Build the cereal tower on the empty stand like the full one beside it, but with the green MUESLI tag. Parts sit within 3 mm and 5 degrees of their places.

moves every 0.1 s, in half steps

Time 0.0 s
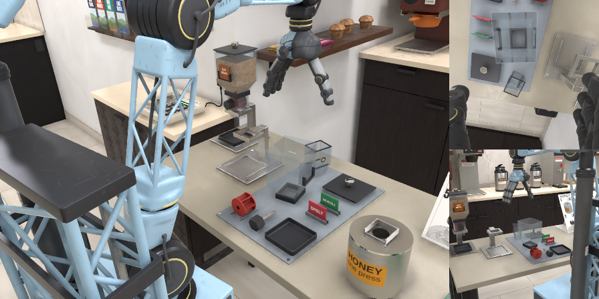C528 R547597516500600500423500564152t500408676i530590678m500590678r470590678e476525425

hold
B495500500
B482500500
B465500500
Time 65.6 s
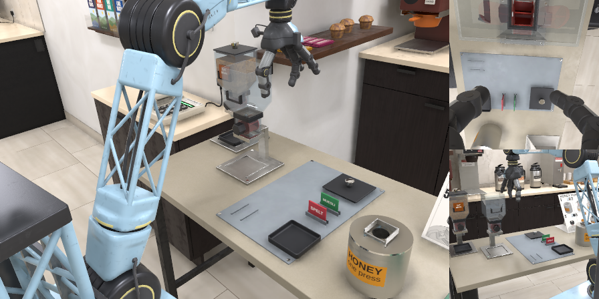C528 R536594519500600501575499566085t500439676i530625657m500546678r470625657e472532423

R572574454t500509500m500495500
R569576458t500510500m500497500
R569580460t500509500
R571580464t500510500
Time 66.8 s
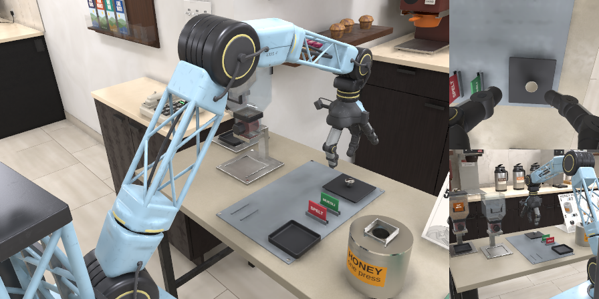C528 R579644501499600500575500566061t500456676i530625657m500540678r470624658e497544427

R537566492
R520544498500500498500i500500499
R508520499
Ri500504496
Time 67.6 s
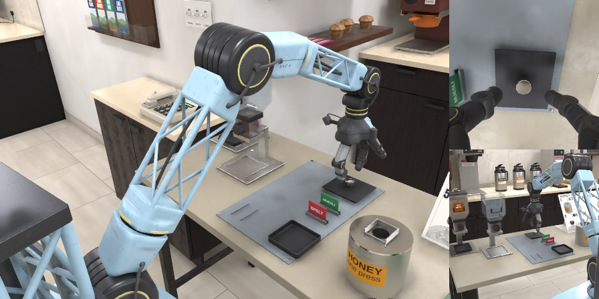C528 R584655500500600500575500566060t500457676i530624658m500540678r470623658e502548429

R500526500t500510500m500490500
R500530500500502500500t500512500m500489500
R500530500t500512500m500488500
R500526500t500512500m500488500
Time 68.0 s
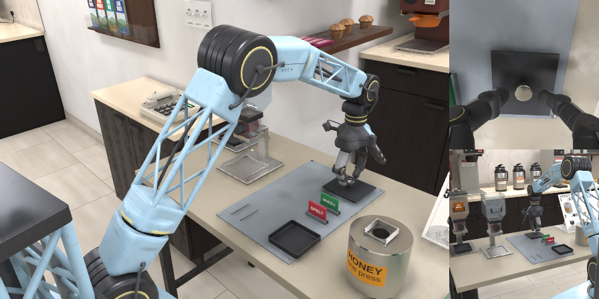C528 R585661500500600500576500565037t500468676i530625657m500528678r470623658e504549430

R498518500t500502500m500498500
R500508500t500506498i500497503m500491497r500499500
Rt500502500i500500501m500498500r500501499
Rt500505500m500496500r500502498
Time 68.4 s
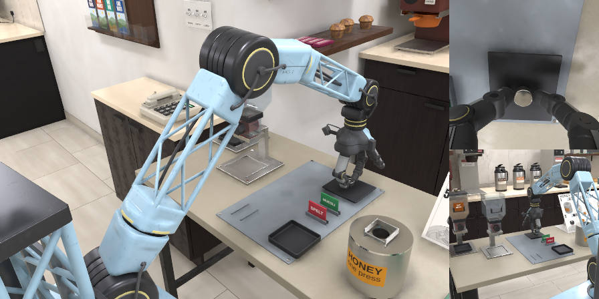C528 R585663500500600500576500565024t500474675i530624658m500521677r470621661e504550430

Rt500503499m500497499r500504497
Rt500508497i500497503m500488495r500499500
Rt500512495i500493506m500480491r500495504
Rt500513495i500490508m500480492r500492506
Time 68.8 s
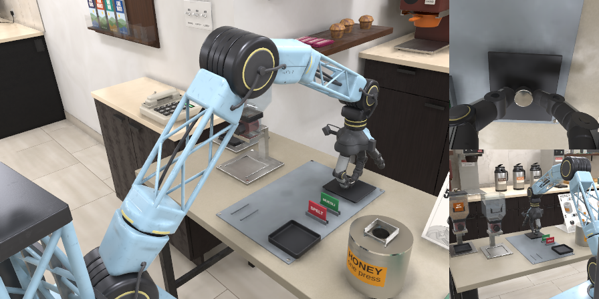C528 R585663500500600500576500565022t500475675i530621660m500521677r470620661e504550430

Rt500513495i500491507m500480492r500492506
Ri500492506r500492506
Rt500513496i500492505r500492505
R500488500i500492505r500492505
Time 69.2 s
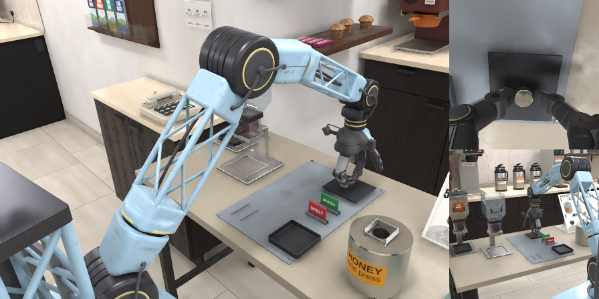C528 R585663500500600500576500565022t500476675i530611668m500521677r470611668e504550430

R500464500r500492505
R498434500i500494504r500492505
R494410499i500494503r500492505
R488398501
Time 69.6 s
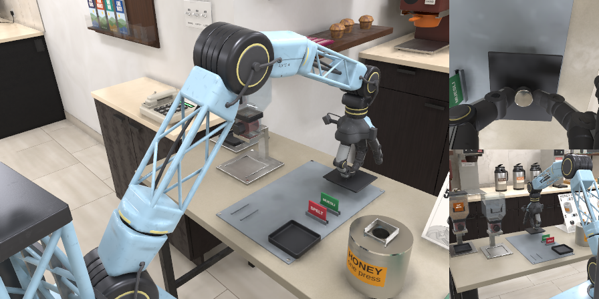C528 R584652500500600500576500565021t500476675i530603673m500521677r470601673e501547428

R484390502
R476390501i500497501
R471390503i500496502
R463394504
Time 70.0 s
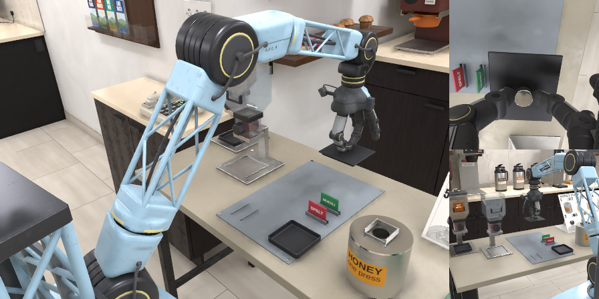C528 R579629500501600501576499565021t500476675i530598675m500521677r470598675e494541425

R459396507i500496502
R454398511
R450402514
R443404519
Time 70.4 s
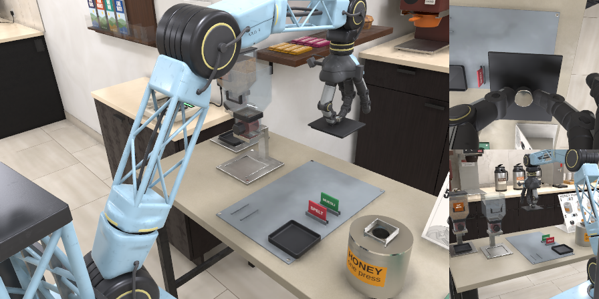C528 R570608502501600501576499565021t500476675i530595676m500521677r470598675e486537423

R439408523
R434412528
R432418532
R429422536
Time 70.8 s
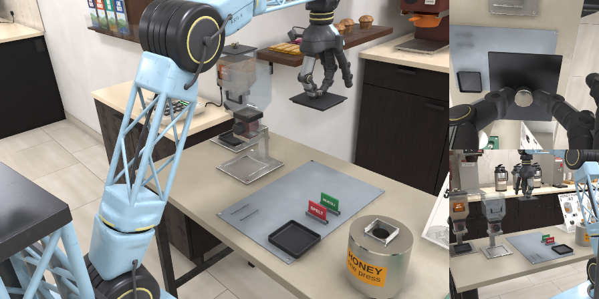C528 R557590508501600500576499565021t500476675i530595677m500521677r470598675e479534423

R427426542
R426432548
R423438553
R421446557
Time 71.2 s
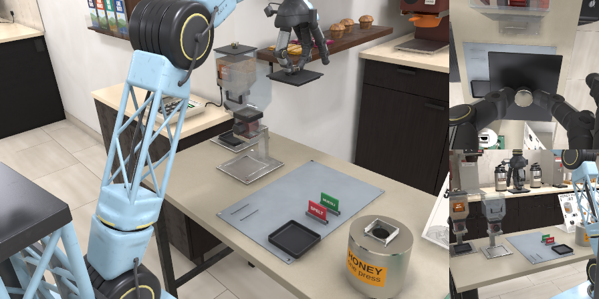C528 R541576517501600500576499565021t500476675i530595677m500521677r470598675e475534426

R420452563
R420460567
R419468571
R421480571e499520546
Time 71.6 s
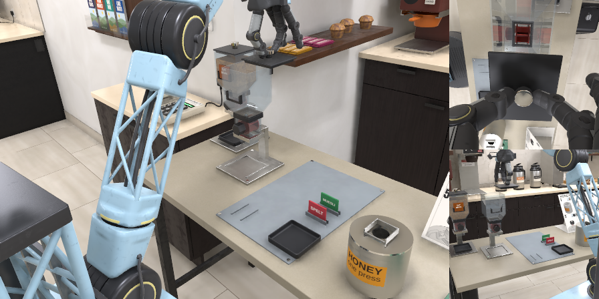C528 R525567530501600500576500565021t500476675i530595677m500521677r470598675e473536435

R427496572
R442510562
R458526545
R477528525
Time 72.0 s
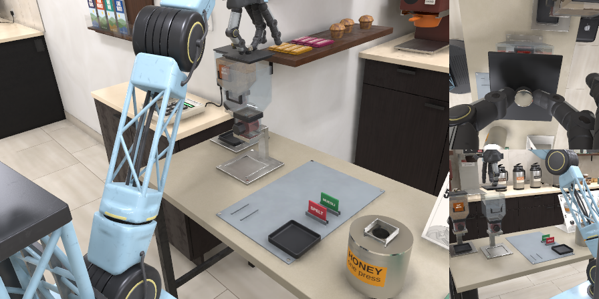C528 R512568543501600500576500565021t500476675i530595677m500521677r470598675e472540443

hold
R498502502
hold
hold
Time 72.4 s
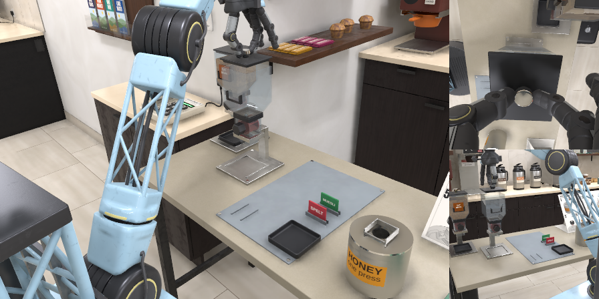C528 R511570544500600500576500565021t500476675i530595677m500521677r470598675e471540443

R500502500
R500504500
R500508500
R502510498
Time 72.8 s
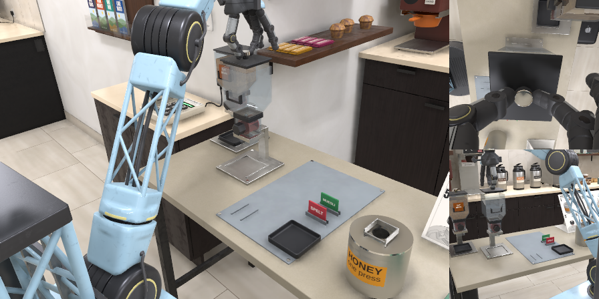C528 R511572544500600500576500565021t500476675i530595677m500521677r470598675e471539442

R502510498
R500510498
R498510500
R500508500
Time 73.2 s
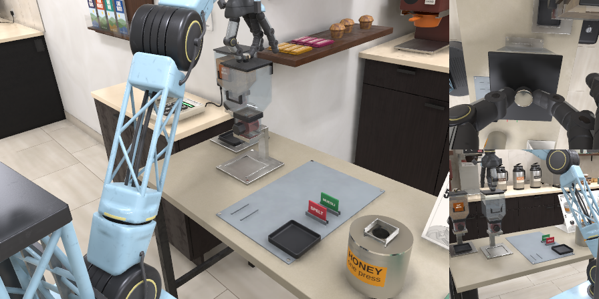C528 R511574544500600500576500565021t500476675i530595677m500521677r470598675e471539441

R500508500
R500510500
R500510500
R500510500
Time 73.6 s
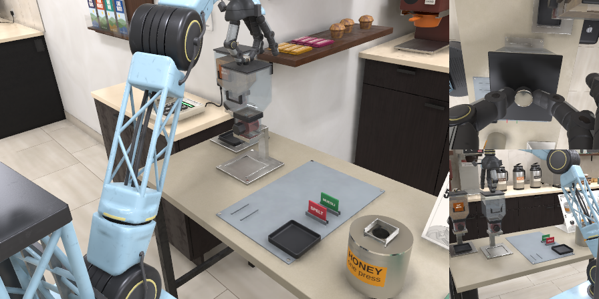C528 R511576544500600500576500565021t500476675i530595677m500521677r470598675e471538441

R500508500
hold
R500500500
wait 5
Rt500507498m500490497
Rt500501500m500499500
Rt500499500m500501500
hold
Rt500499500m500500499
R500500500t500499500m500501500
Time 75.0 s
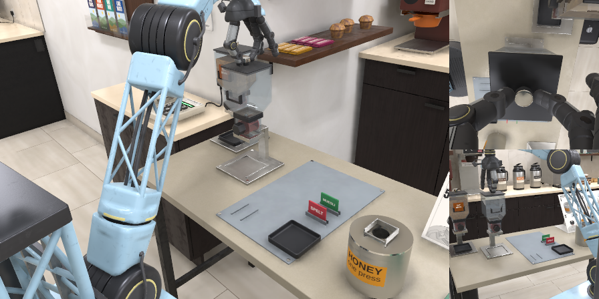C528 R511577544500600500576500565026t500474676i530595677m500523677r470598675e471538441

Rt500495500i500502499m500505500r500502499
Rt500493500i500516491m500507501r500514492
Rt500494500i500519489r500515491
Rt500497500i500519488m500503501r500514491
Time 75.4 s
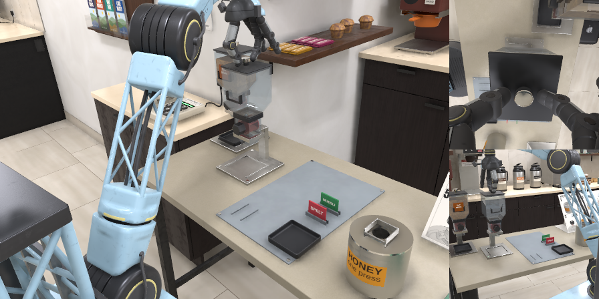C528 R511577544500600500576500565037t500468676i530609669m500529678r470611668e471538441

R500496500t500498500i500516489m500502500r500507495
R498480498t500496500i500512491m500505500r500513490
R497464494t500492500i500508493m500508500r500511491
R506464485500494500500t500490500m500510500
